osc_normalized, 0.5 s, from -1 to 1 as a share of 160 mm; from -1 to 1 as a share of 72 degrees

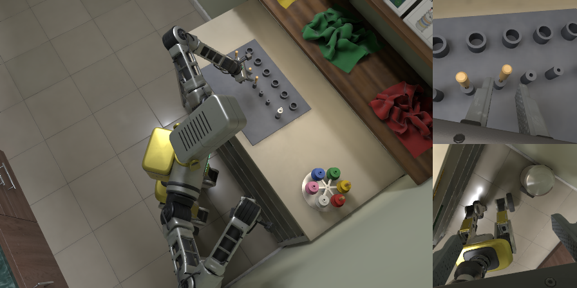R 280 -189 473, 0 0 -100, 0 -100 0, 110. L 191 562 133, 58 26 -77, 41 -91 0, 28. Base. Camera 218 -345 1666, -7 32 -95, 97 24 1

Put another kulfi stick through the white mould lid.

[0.000, 0.000, 0.000, 0.000, 0.000, 0.000, -1.00, 0.157, 0.079, -0.156, 0.004, -0.006, 0.006, 0.49, 0.000, 0.000, 0.000]
